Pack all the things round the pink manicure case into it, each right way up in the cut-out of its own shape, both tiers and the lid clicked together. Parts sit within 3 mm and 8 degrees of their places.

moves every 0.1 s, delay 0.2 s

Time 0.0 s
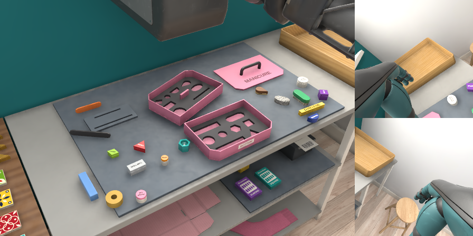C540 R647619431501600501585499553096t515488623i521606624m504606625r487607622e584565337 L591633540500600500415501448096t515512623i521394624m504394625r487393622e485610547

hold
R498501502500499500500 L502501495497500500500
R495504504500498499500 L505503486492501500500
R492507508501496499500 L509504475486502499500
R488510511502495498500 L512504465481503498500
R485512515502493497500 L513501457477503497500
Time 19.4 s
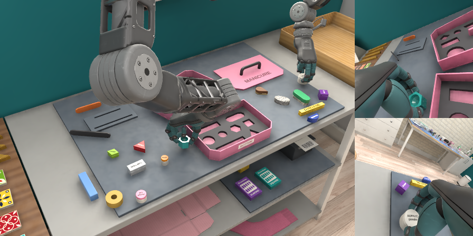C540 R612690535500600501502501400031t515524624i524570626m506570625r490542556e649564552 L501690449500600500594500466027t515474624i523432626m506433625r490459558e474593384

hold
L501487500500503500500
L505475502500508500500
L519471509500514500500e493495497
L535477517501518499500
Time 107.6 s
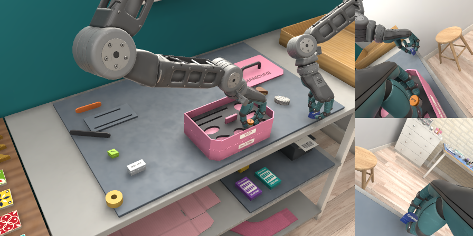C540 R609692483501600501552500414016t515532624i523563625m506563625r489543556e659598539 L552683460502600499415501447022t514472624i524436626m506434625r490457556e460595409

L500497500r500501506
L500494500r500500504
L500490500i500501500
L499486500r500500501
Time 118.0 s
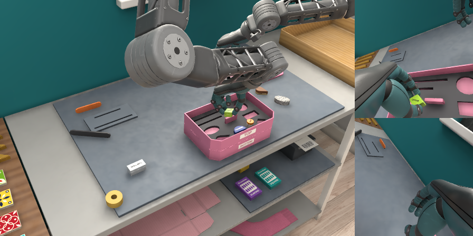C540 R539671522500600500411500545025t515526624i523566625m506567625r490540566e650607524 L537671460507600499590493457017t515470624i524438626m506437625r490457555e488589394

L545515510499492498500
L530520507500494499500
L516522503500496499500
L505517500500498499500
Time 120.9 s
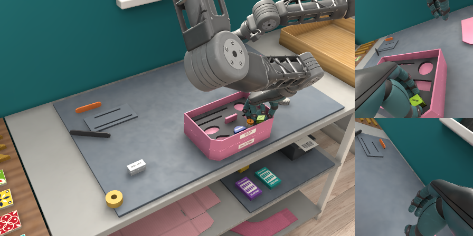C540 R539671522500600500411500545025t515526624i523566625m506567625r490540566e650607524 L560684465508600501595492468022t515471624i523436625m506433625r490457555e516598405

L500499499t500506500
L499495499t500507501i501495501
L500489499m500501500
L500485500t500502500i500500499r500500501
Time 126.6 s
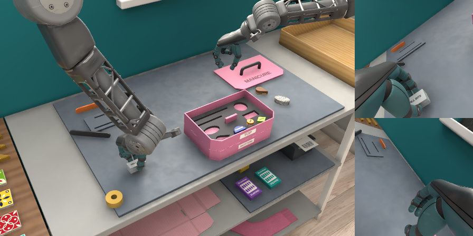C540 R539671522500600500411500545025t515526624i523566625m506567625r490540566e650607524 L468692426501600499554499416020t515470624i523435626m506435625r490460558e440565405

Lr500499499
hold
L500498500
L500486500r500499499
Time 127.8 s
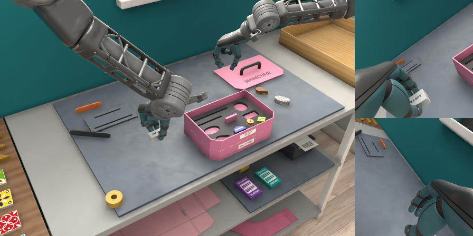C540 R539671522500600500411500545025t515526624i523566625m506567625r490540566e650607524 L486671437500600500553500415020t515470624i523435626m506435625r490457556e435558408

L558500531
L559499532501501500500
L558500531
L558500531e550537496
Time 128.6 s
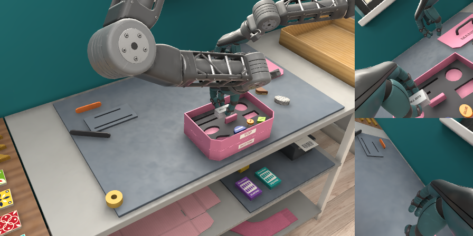C540 R539671522500600500411500545025t515526624i523566625m506567625r490540566e650607524 L534671462500600501552501415020t514469624i523435626m506435625r490457556e471587397

L541517523
L525521514
L511521506
L501514500
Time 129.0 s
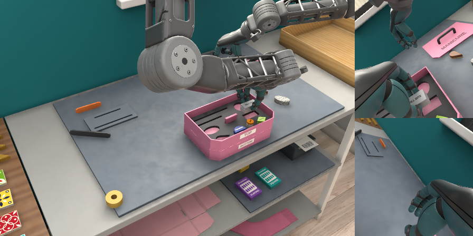C540 R539671522500600500411500545025t515526624i523566625m506567625r490540566e650607524 L553676472499600502552502414020t514469624i523435626m506435625r490457556e493598401

L499506499
hold
hold
L500501501500499499500
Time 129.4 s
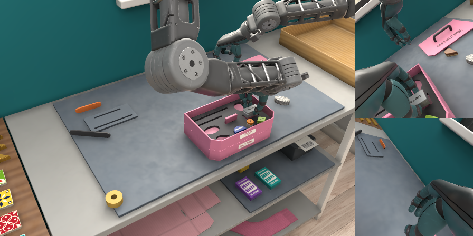C540 R539671522500600500411500545025t515526624i523566625m506567625r490540566e650607524 L554681473499600502552502414020t514469624i523435626m506435625r490457556e496601404

L501502501500498499500
L501503501
L500504500
L499506500
L499506500
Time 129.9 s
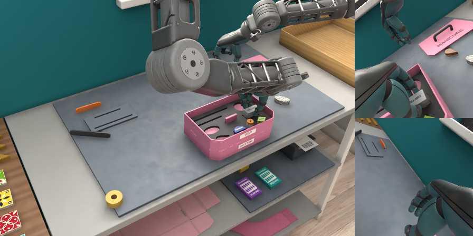C540 R539671522500600500411500545025t515526624i523566625m506567625r490540566e650607524 L555682473500600502553502415020t514469624i523435626m506435625r490457556e497601404

L500504500
hold
hold
Lt500492498i500505498m500505498
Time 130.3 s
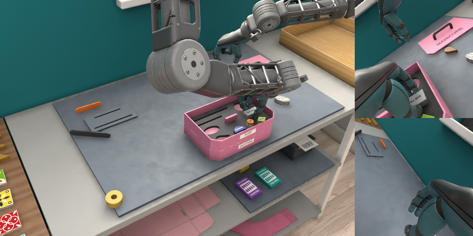C540 R539671522500600500411500545025t515526624i523566625m506567625r490540566e650607524 L554684473500600502553502415020t514469624i523435626m506435625r490457556e497602405

Lt500497499i500502499m500502499
Lt500501500i500499500m500499500
Lt500503500i500496500m500497500
Lt500503500m500497500
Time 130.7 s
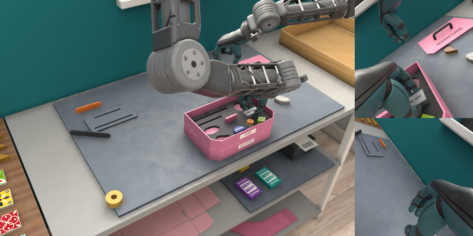C540 R539671522500600500411500545025t515526624i523566625m506567625r490540566e650607524 L554684473500600502553502415020t514470624i523435625m506435625r490457556e497602405

hold
Lm499500500
L500499500m500501500
L500496500t500502500
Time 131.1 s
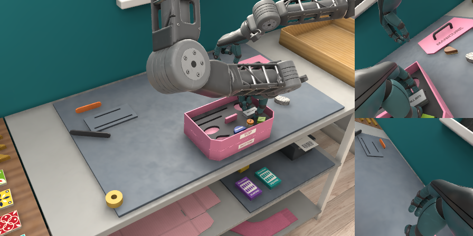C540 R539671522500600500411500545025t515526624i523566625m506567625r490540566e650607524 L554684473500600502553502415026t514472624i523431625m506431625r490457556e497602405

L500491500r500501502
L500486500t501501500m500499500r500501505e496498497
L501484500t501501500r500503506
L500485500r500502506
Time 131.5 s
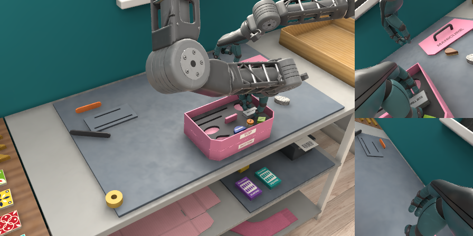C540 R539671522500600500411500545025t515526624i523566625m506567625r490540566e650607524 L554681473500600502553502415028t514474624i524431625m506432625r490458557e497601404

L501490499m501500500r500501505
L500496499
hold
Lr500500501
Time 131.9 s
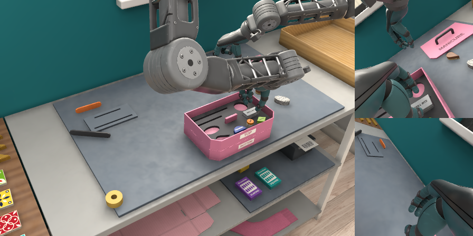C540 R539671522500600500411500545025t515526624i523566625m506567625r490540566e650607524 L554676473500600502553501415029t515475624i524431625m506431625r490460565e496600403

L499498499t500507500i500493500m500493500
L492491494500502500500t500515500i500485500m500485500
L482484486500505500500i500487500
L467486475500508500500
L456494467500510500500
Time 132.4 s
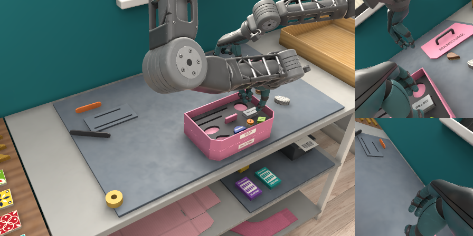C540 R539671522500600500411500545025t515526624i523566625m506567625r490540566e650607524 L553675472500600502552502415042t515481624i524424625m507425625r490460566e494599402

L450500463500511500500
L449503463500512500500
L450504463500512500500
L450505463500513501500
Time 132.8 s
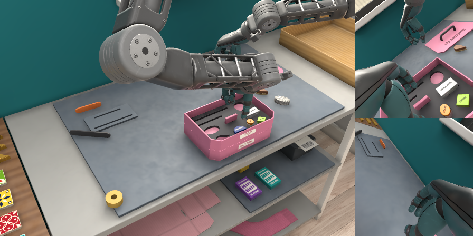C540 R539671522500600500411500545025t515526624i523566625m506567625r490540566e650607524 L538671460501600502541501409058t515490624i524417625m507417625r490460566e472589397

L450504463500513501500
L450504463499513500500
L450504463499513500500
L450505463500513500500
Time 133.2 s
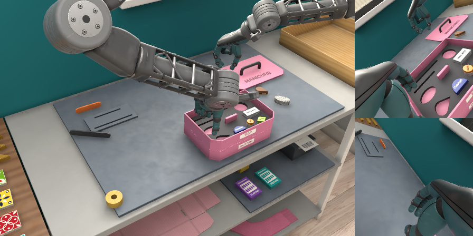C540 R539671522500600500411500545025t515526624i523566625m506567625r490540566e650607524 L517673445501600502523502403058t515490624i524417625m507417625r490460566e450574400

L451505462500513500500
L451504462499513500500
L450504463499513501500
L450504463500513501500
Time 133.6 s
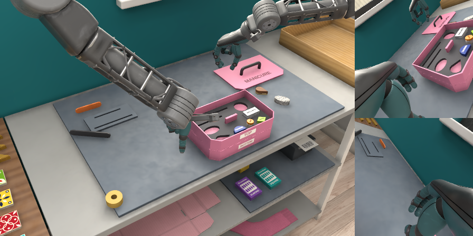C540 R539671522500600500411500545025t515526624i523566625m506567625r490540566e650607524 L497674430502600501505501400058t515490624i524417625m507417625r490460566e436560407

L450504463500513500500
L450505463500512500500
L450508463499511501500
L454511465499510501500
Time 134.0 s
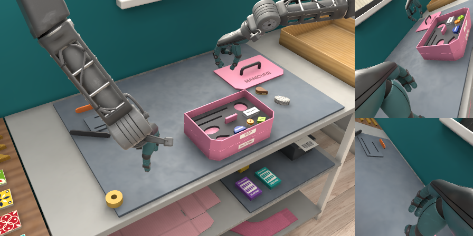C540 R539671522500600500411500545025t515526624i523566625m506567625r490540566e650607524 L477676414501600500486501401058t515490624i524417625m507417625r490460566e430552412

L466516474499508500500
L479520484500506500500
L491515493
hold
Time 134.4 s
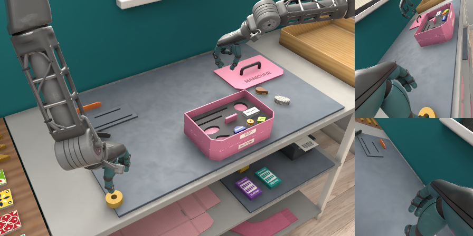C540 R539671522500600500411500545025t515526624i523566625m506567625r490540566e650607524 L458680400501600500472500404058t515490624i524417625m507417625r490460566e430553412

hold
hold
L500512501
L500524502
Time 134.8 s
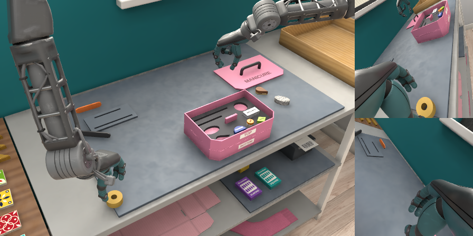C540 R539671522500600500411500545025t515526624i523566625m506567625r490540566e650607524 L455684399501600500469500405058t515490624i524417625m507417625r490460566e432556411

L500529502500501500500
L500524500
L499514500
L500505500
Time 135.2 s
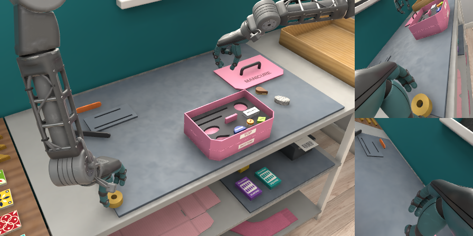C540 R539671522500600500411500545025t515526624i523566625m506567625r490540566e650607524 L456692399501600500469500405058t515490624i524417625m507417625r490460566e435562409

hold
hold
Lt500487500i500512500m500512500
hold
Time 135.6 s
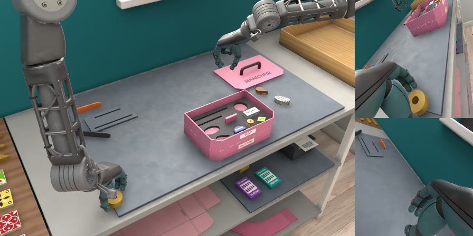C540 R539671522500600500411500545025t515526624i523566625m506567625r490540566e650607524 L455695399500600500469500405058t515490624i524417625m507417625r490460566e437566408

Lt500497500i500504500m500504500
Lt501496500i500501500m499500500r500500499
Lt501491499i500503499m499502499r500500497
Lt501486498i499506499m500505499
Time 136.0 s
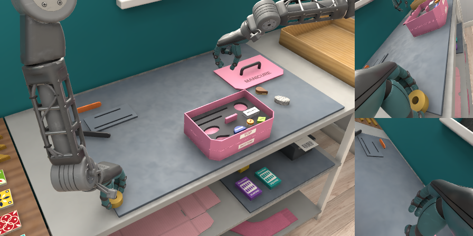C540 R539671522500600500411500545025t515526624i523566625m506567625r490540566e650607524 L455695399500600500469500405042t514482624i524425625m507425625r490460566e437566408

Lt501489498r500500497
L500499500t501488498i499508499m500506499r500500497
L500497500
L500494500r500500497
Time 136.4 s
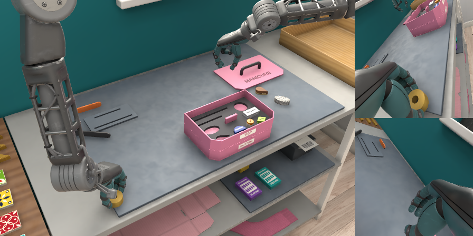C540 R539671522500600500411500545025t515526624i523566625m506567625r490540566e650607524 L455695399500600500469500405038t515478624i524425625m506426625r490460562e437566408

L500492500
L500491500r500499497
L500492499
hold
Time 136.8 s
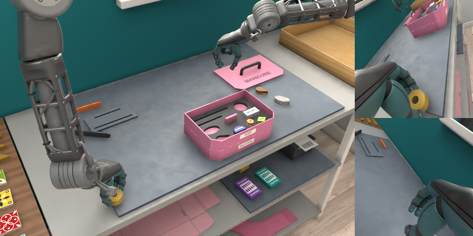C540 R539671522500600500411500545025t515526624i523566625m506567625r490540566e650607524 L455693399500600500468500405037t515479624i524426625m506427625r490460559e436564408

Lr500499499
hold
hold
R499495511 L500485501500495500500r500499499
R497491524 L503470503500490500500
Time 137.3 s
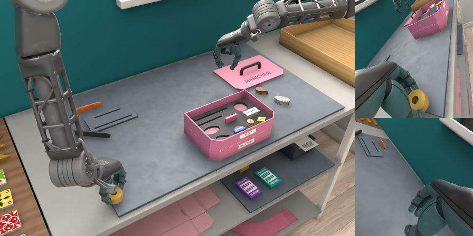C540 R539671522500600500411500545025t515526624i523566625m506567625r490540566e650607524 L455691399500600500469500405037t515479624i524426625m506427625r490458557e435562409

R495491541 L511457511500484500500
R494495549 L523456521500479500500
R494499555e495499537 L536467532500475500500
R494502553 L544482540500473500500
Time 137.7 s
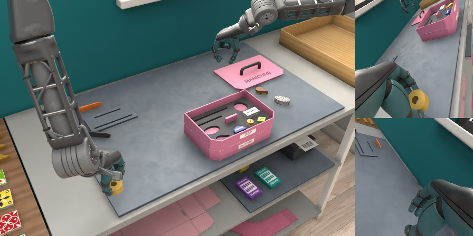C540 R538669531500600500411500545025t515526624i523566625m506567625r490540566e650607529 L457681401500600500481500402037t515479624i524426625m506427625r490457556e431554411

R496506543 L548493544501472500500
R498509528 L549497544501471500500
R499507513 L549500544501471500500
L549500544500470500500
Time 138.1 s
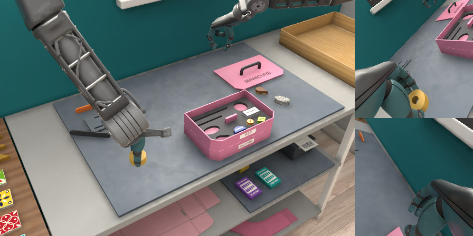C540 R535669552500600500411500545025t515526624i523566625m506567625r490540566e647607543 L474671416501600499518499402037t515479624i524426625m506427625r490457556e430551413

L549500544500470500500
L549500544500470500500
L548500544501470500500e550550483
R500500500 L548500544501470500500
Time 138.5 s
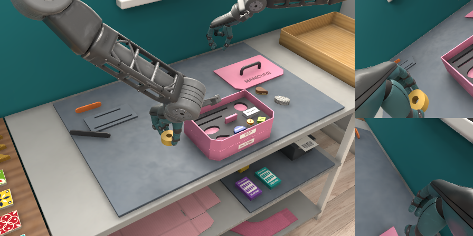C540 R535671555500600500411500545025t515526624i523566625m506567625r490540566e647607544 L494671434501600500557499418037t515479624i524426625m506427625r490457556e440564404

L548500545500470500500
L549500544500470500500
L549500544500471500500
L549500545500472500500e582540517
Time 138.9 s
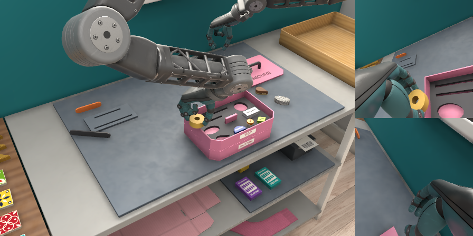C540 R535671555500600500411500545025t515526624i523566625m506567625r490540566e647606544 L513671452500600500586500450037t515479624i524426625m506427625r490457556e464585399

L549501545500473500500
L548503545501474500500e587520528
L543510539500477500500e579510530
L535517531500481499500
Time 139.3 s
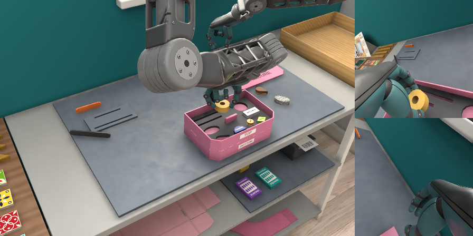C540 R535671555500600500411500545025t515526624i523566625m506567625r490540566e647607544 L533672470500600500599500488037t515479624i524426625m506427625r490457556e497601404

L521522520500486499500
L509521510501490500500
L502514502
hold
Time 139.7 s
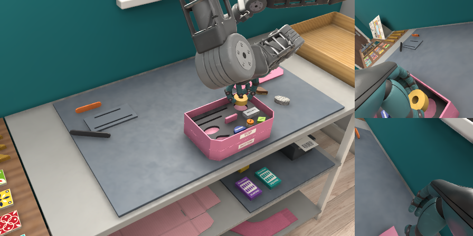C540 R535671555500600500411500545025t515526624i523566625m506567625r490540566e647606544 L547678483500600500599500516037t515479624i524426625m506427625r490457556e523605416

L500500500500500499500
hold
L500500500
L500501500
